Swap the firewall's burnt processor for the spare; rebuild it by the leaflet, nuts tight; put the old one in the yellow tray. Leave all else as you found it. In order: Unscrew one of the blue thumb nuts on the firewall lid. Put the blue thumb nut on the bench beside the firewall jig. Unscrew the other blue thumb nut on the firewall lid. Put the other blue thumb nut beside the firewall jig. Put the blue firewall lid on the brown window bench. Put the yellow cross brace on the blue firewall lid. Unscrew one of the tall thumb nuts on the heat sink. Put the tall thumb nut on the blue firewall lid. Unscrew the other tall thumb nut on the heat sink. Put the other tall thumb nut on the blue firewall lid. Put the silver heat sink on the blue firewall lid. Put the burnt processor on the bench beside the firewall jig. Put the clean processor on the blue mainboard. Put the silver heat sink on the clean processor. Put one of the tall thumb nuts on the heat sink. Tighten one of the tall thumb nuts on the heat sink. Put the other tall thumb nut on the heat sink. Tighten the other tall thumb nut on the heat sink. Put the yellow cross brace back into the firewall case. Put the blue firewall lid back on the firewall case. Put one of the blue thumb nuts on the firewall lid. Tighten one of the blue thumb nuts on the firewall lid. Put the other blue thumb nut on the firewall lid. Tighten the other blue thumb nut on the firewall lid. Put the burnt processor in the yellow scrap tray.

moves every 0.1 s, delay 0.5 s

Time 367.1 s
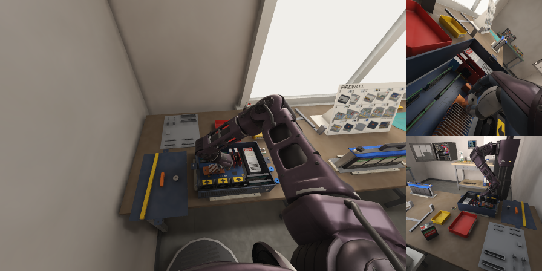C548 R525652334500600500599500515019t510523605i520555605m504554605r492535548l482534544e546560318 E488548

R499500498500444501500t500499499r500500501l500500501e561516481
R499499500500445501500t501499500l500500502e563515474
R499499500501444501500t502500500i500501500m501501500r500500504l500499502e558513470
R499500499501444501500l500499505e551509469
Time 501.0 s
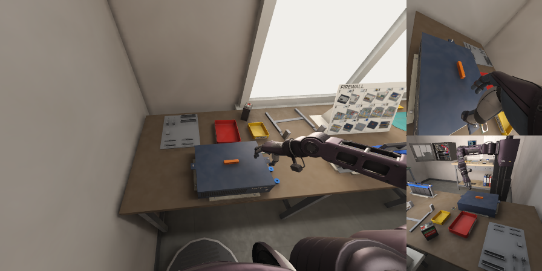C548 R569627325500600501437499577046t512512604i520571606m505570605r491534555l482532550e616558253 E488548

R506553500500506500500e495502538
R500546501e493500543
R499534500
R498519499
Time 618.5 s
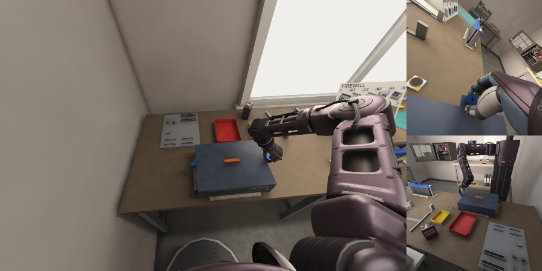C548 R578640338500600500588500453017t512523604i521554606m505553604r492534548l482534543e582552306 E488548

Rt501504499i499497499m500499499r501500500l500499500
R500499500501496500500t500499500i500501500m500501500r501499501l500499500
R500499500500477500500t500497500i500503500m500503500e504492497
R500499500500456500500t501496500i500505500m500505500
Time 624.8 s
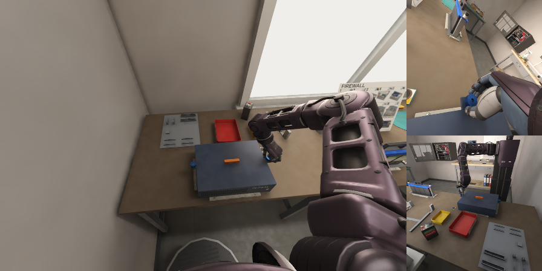C548 R578640338500600500588500453024t510521604i520558605m505557605r492535547l482535542e581551307 E488548

R499499499501451500500l500499502e542519459
R499499499501455500500t501500500l500500501
R501498499501471500500r500500502l500500501
R500499500
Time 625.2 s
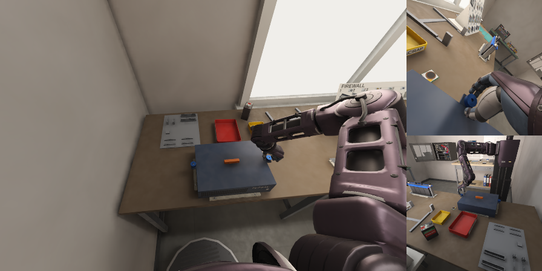C548 R578640338500600499598500521027t511519604i520559605m505559605r492535549l481534544e590549300 E488548

R499500500500498500500r500500502l501499503
hold
hold
hold
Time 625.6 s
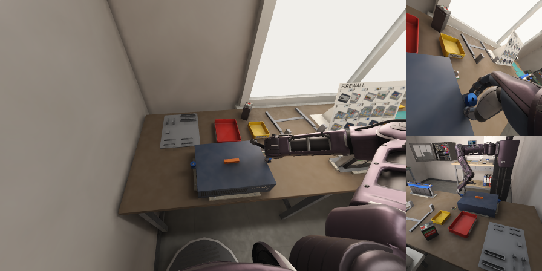C548 R578640338500600500568500573028t512519604i520560605m505559605r492534553l482534547e602554287 E488548

hold
Rt500505500i500496500m500495500
R499500500500501500500
Ri500496500m500495500
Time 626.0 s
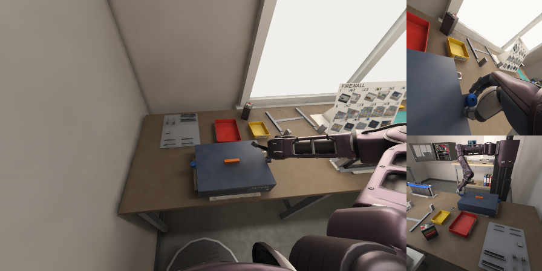C548 R578640338500600500567500574028t512519604i520560605m505559605r492534555l482533550e603554286 E488548

Rt500499500i500496500m500499500
Ri500496500
R499500500500501500500t501506499i499498500m500496499
Rt502516496i498494498m500492497r500500498l500500498
R499499499500503500500t502519494i498493497m499491496
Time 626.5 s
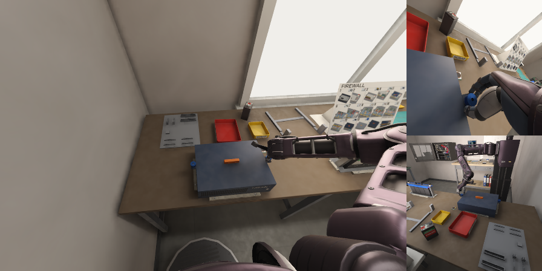C548 R578640338500600500568500574021t512522604i520556605m505556605r492534555l482533550e603554286 E488548

R499499499500516500500i499492497r500500497l501500498
R500499499500530500500i499491497m499490496l501500498
R499500499500538499500t502516495r500500498
R499499499500538499500t503517495i499493498r500500498l500500498
R500499498500529500500t505519494i499492498m500488496r500500498l500500498e485500516
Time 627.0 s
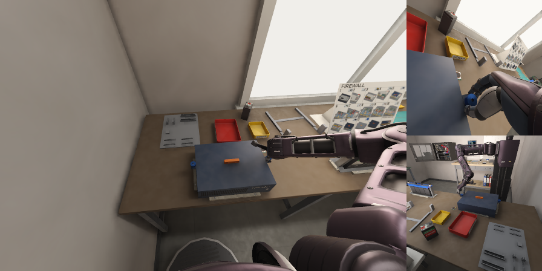C548 R578640338500600500569500573019t512523604i520554605m506554605r492534554l482533549e602554286 E488548

R500499498500519500500t506522493i498491498m500487495r500500498e488495513
R500498498500514500500t507524491i498490497m500486494r500500498l500501498e490494510
R500499498500513500500m499485493
R499499499500497500500t508524491r499501498
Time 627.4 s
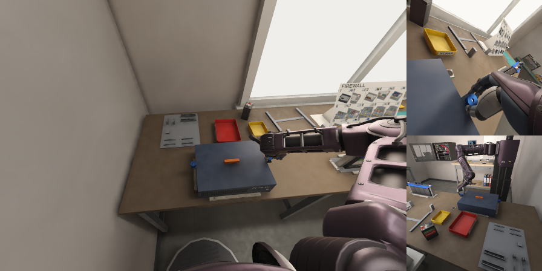C548 R578640338500600500593500538018t510524604i520553605m505555605r492534551l483533547e596555294 E488548

Rt509524491l500501499
hold
hold
hold
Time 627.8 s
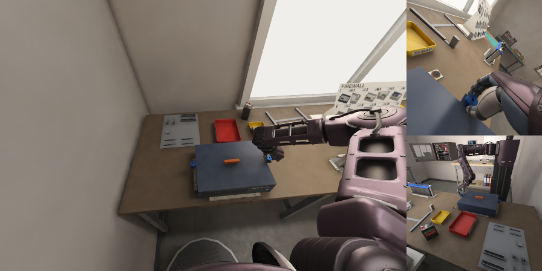C549 R578641338500600500599500510017t509524604i521552605m506555606r492534549l482533544e591554299 E488548

R500499498t506516495i498494498m500490496r500501500
R500499497501500500500t501504499i500499499m500498499r500501500
Rt500499500i500501500m500501500r500499500
R499499498500496499500t500497500i500503500m500503500r500499500
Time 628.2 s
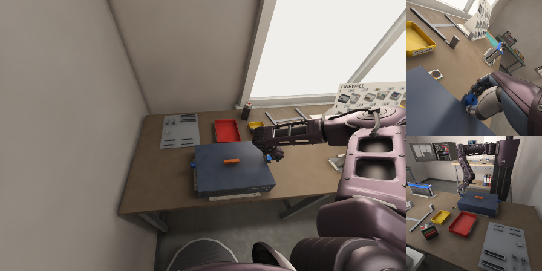C548 R578641338500600500599500515017t510524604i521552605m505555605r491535548l482534543e592554298 E488548

R500499498500478499500t501494500i500507500m500506500r500499501l500500501
R499499498500459500500t502491500i500511500m500509500r500500503l500500502e525503474
R498499498500450501500t502494500i499508500m500506500l500499502
R499500498500447501500t502497500r500500505l500499505
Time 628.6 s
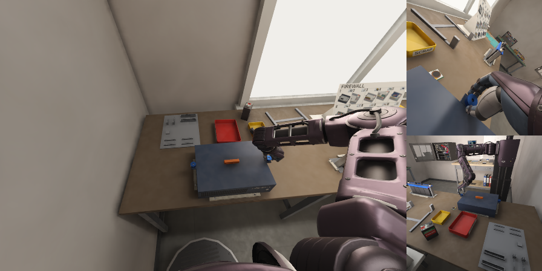C548 R578641338500600501599500515020t509523604i521554605m505556606r492535548l482534543e592554297 E488548

R499499500500446500500i499500500
R499498500501450500500r500500504
R499494500501468500500r500500502
R500490500501488500500l501500501
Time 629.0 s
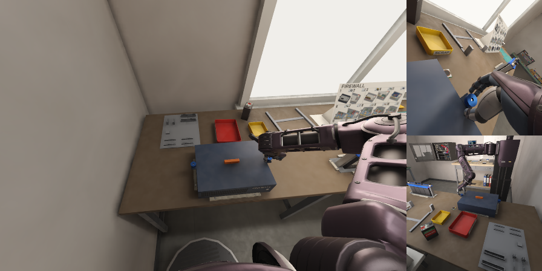C548 R578640338500600500580500560037t511515604i521564605m505564606r492534550l482534545e600554289 E488548

R499488500r500500501
R499488500
hold
R499497500
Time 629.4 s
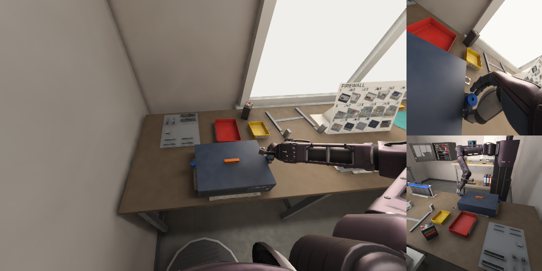C548 R578639338500600500527500596037t512514604i520564605m505565606r492534555l482533549e609556275 E488548

hold
hold
hold
hold
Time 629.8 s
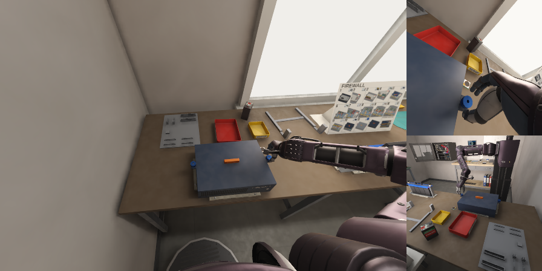C548 R578635338500600501525499597037t512514604i520564605m505565606r492534556l482533550e611556271 E488548

Ri500501501m500499499
Rt500494501i498508501m499491496
Rt501486501i496516501m499479483
Rt501479500i495520499m500474467
Rt501481498i495516497m500484468
Rt500489498m501495478
Rm501500490
Ri499503499m500499495
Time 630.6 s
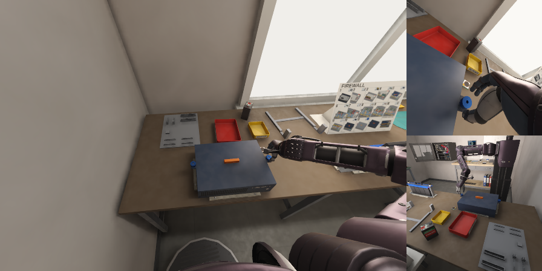C548 R578634338500600501525499597040t512511605i519569606m505558602r492534556l482533550e611556271 E488548

hold
R500494502t500508501i499492498e499493502
R502485508500499500500t500511497i500488495e500492499
R505483521500496500500t500512493i500488491e498494503
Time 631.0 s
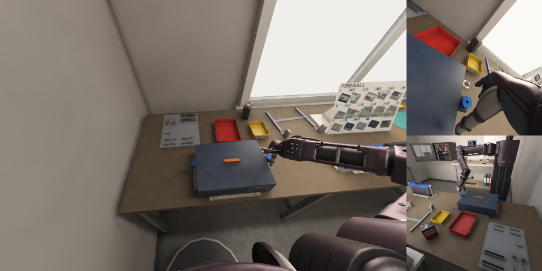C548 R578634338500600501525500597059t513490603i513586605m505537566r492534556l482533550e611556271 E488548

R509490537500493500500t500512487i500493489
R512496550500491500500t500506492i500497494
R512501554500490500500t500504494i500498496
R510512546500491500500t500503500i501496499m500500499r500500499
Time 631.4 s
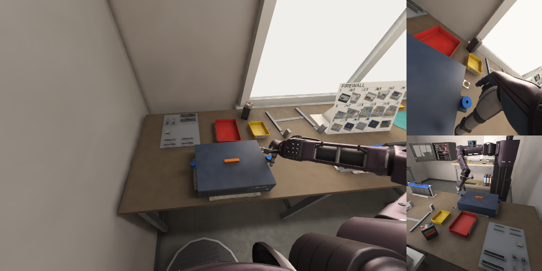C548 R578634339500600500525500597051t513494604i512581604m505536563r492534556l482533550e611555271 E488548

R507530531501494500500t500500499i500499498r500499500
R504545516t500500499r500499500e483534519
R502553505r500500501e488546509
R502550498m500500501r500501500e487538508
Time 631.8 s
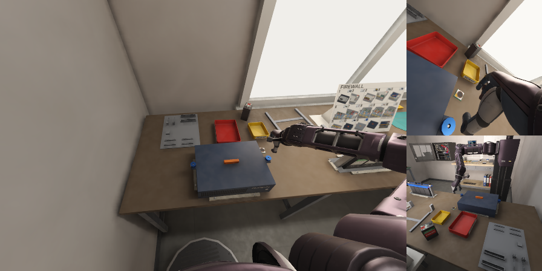C548 R583631355499600500515500599033t513508593i513571593m505536563r492534556l482533550e605552282 E488548

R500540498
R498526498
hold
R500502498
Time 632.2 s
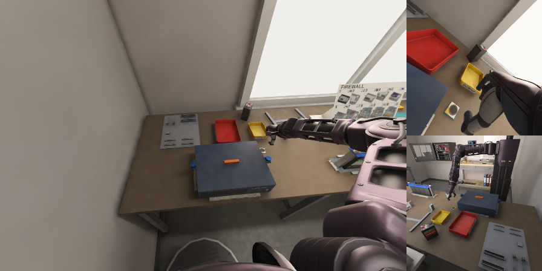C548 R586645367499600500507500600031t513509592i513570591m505536562r492533556l482533550e597563292 E488548

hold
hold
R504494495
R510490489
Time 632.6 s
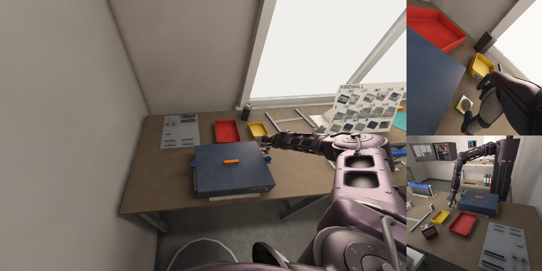C548 R586660367499600500507500600031t513509591i513570591m505536563r492534556l482533550e593571294 E488548

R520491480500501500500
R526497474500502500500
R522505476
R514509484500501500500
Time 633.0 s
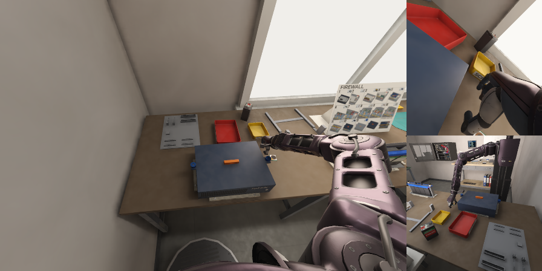C548 R586660367499600500508500600031t513509591i513570591m505536563r492534556l482533550e594571293 E488548

R506507492
hold
hold
hold
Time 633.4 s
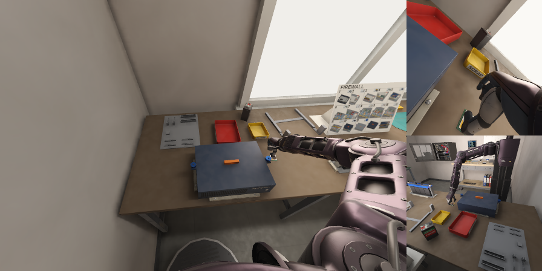C548 R595658359500600500509500600031t513509591i513570591m505536563r492534556l482533550e601569286 E488548

R501507497500499499500
R502514496500498499500
R501516497500498500500
R499512499
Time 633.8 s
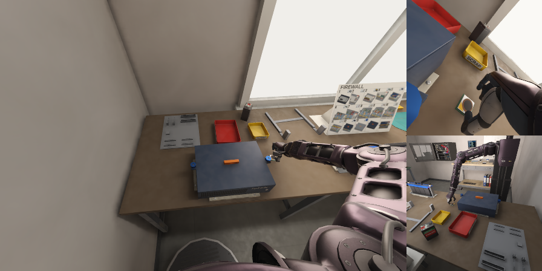C548 R598660356499600500510500600031t513509591i513570591m505536563r492534556l482533550e602570285 E488548

R499507499
hold
hold
hold
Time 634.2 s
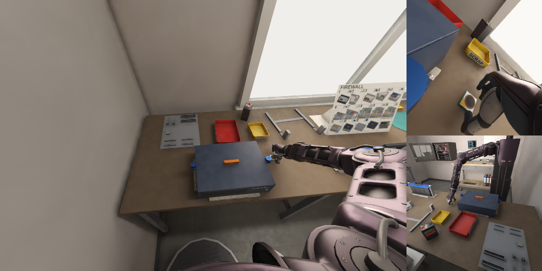C548 R598665355500600500508500600031t513509591i513570591m505536563r492534556l482533550e600573285 E488548

hold
Rt500503499i501495500
Rt500505499
Ri500495500
Rt500505500i500495501
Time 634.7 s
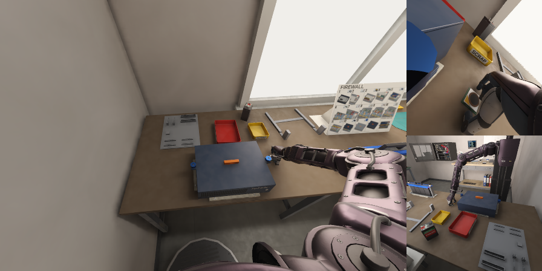C548 R598667355500600500508500600031t513509591i513570591m505536563r492534556l482533550e599574286 E488548

Ri500495500
Ri501495500
hold
Rt500500499m500500499
Rt500502499i500497499m500500498r500500498l500500498
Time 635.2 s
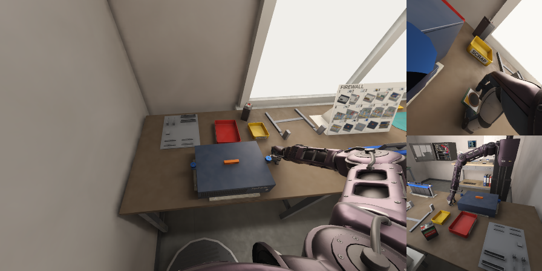C548 R598667355500600500508500600023t513514590i513564591m505536563r492534556l482533550e599574286 E488548

Rt500503499m501500497
Rt501505499i501495499r500500497l500500498
R499498500t501505499i501493498m500500497l500500498
R499497500t500506499i501492498r500500498
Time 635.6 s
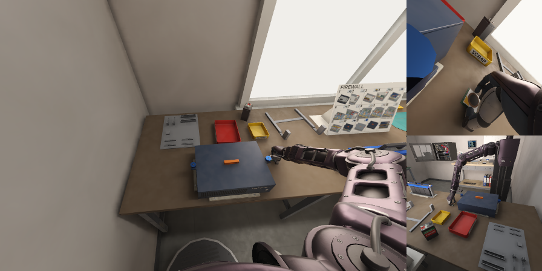C548 R599667355500600500508500600021t513515591i514560592m505536563r492534556l482533550e599574286 E488548

R499495499t500506498m500500497r500500498l500500498
R499493499
R499489499m500500497r500500498l501501498
R499487499
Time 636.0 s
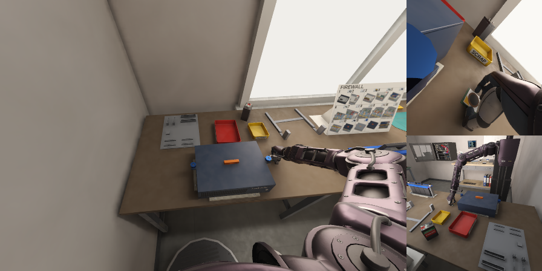C548 R598666355500600500508500600020t514516591i514561592m506536559r492534553l482533547e599574286 E488548

Rm500500498r500500498l500501498
R499497499
hold
Rm500501499r500501499
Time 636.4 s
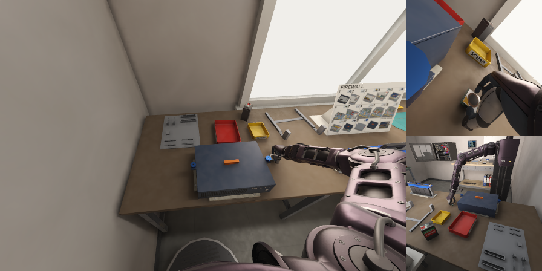C548 R598664355500600500508500600020t514516591i514561592m505536556r492534550l482534545e600572285 E488548

R498497499
R499488499
R499476499
R499463499r499501499
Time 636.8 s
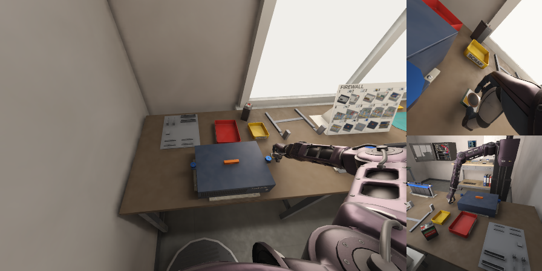C548 R599662355500600500508500600020t514516591i514561592m505536554r492534548l482535543e601570285 E488548

R499454499
R499449498
R498450498
R498459499
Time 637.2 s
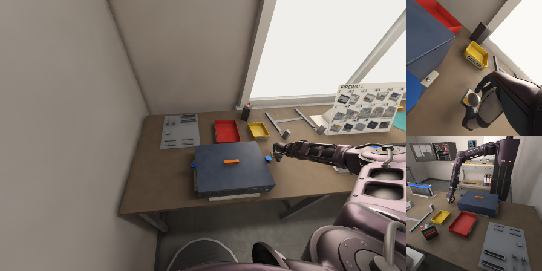C548 R598657355500600500508500600020t514516591i514561592m505537553r492535548l482535543e603567283 E488548

R498469500
R499483500
hold
R499499500
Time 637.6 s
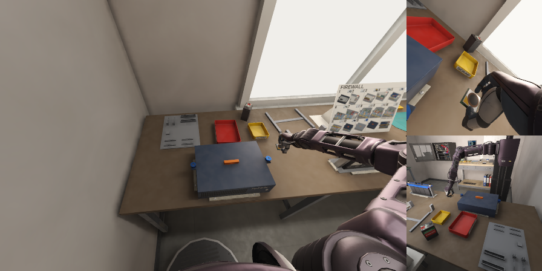C548 R598637355500600501508499600020t514516591i514561592m505537553r491536547l482535543e609558275 E488548

hold
hold
hold
B504498500
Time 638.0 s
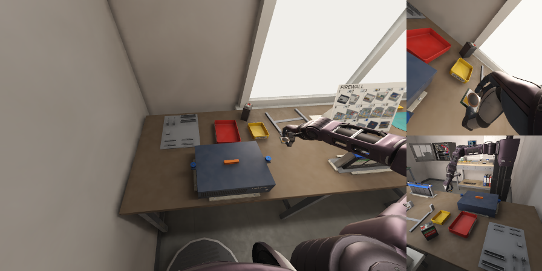C548 R598629355500600500508500600020t514516591i514561592m505537553r491536547l482535543e610557272 E488548

B514492501
B527485501
B539478501
B546474502
B546474502
B540478502
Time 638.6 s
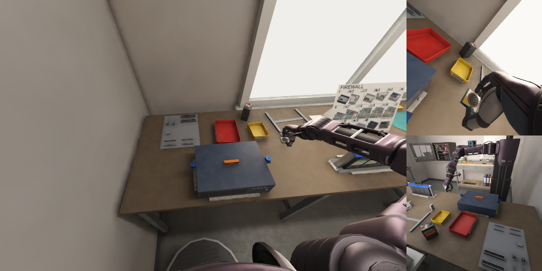C548 R598628355500600501508499600020t514516591i514561592m505537553r491536547l482535543e611557274 E488548

B529484501
B516491501
hold
Rt499506498
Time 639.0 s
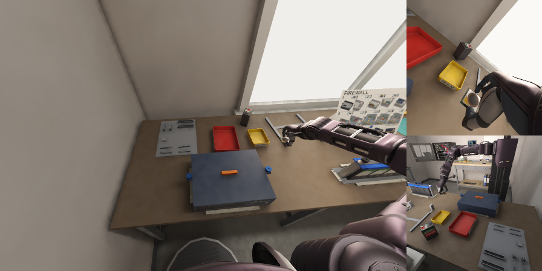C548 R599629355500600500508500600020t514516591i514561592m505537553r491536547l482535543e611557275 E488548

hold
hold
hold
hold
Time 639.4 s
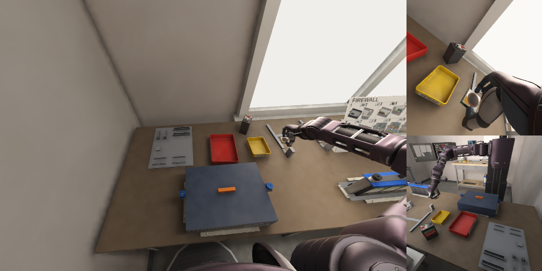C549 R598629354500600500508500600020t514516591i514561592m505537553r491536547l482535543e610557269 E488548

hold
hold
R490499507500502500500
R480499516500505500500
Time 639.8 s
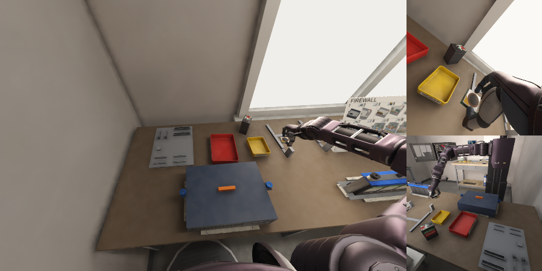C548 R598629355500600500508500600020t513516591i514561592m505537553r491536547l482535543e610557272 E488548

R470500526500508500500
R464501532500510499500
R463510532500510499500
R467522527500509500500
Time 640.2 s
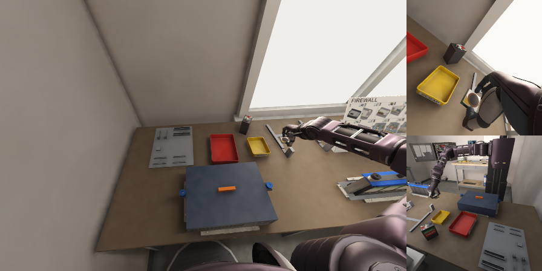C548 R598629355500600500508500600020t513516591i514561592m505537553r491536547l482535543e610557273 E488548

R480537515500506500500
R493545505e480519518
R499541500
R500531498
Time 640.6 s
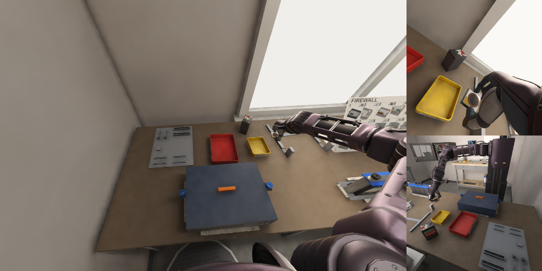C548 R586629367500600500520500598020t513516591i514561592m505537553r491536547l482535543e601558288 E488548

R499517498
hold
hold
hold
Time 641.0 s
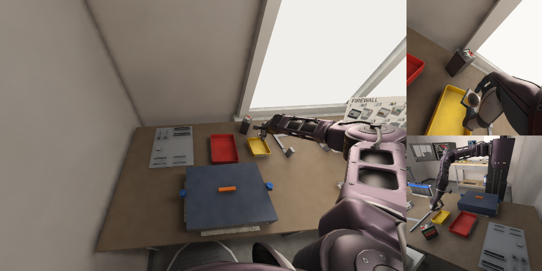C548 R579645372500600499527501596020t513516591i514561592m505537553r491536547l482535543e592566297 E488548

hold
hold
R500498499
hold
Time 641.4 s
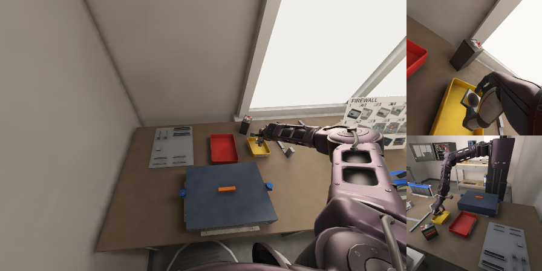C548 R579652373500600500527500596020t513516591i514561592m505537553r491536547l482535543e590569298 E488548

hold
R499499499
hold
R499501499
R499511499
R498522499
R498527499
R499525499
R500518499
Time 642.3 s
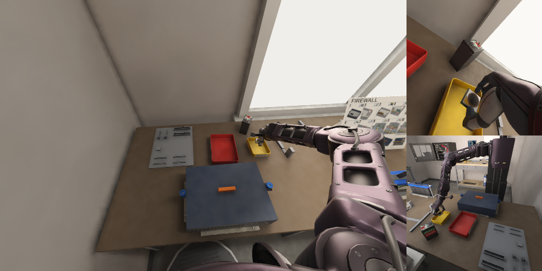C548 R579651373500600500527500596020t513516591i514561592m505537553r491536547l482535543e591568297 E488548

R500511499
R499505499
hold
hold
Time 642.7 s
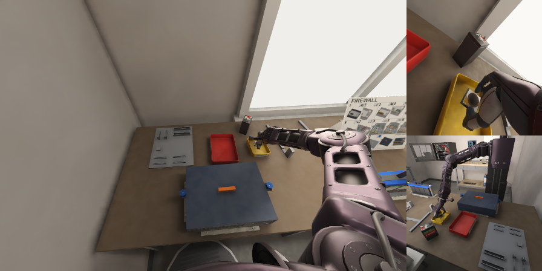C548 R579661372500600500526500596020t513516591i514561592m505537553r491536547l482535543e586575299 E488548

hold
R500499499500499500500t500503499i501496498
Rt499500500i500499500
Rt500498500i500502500
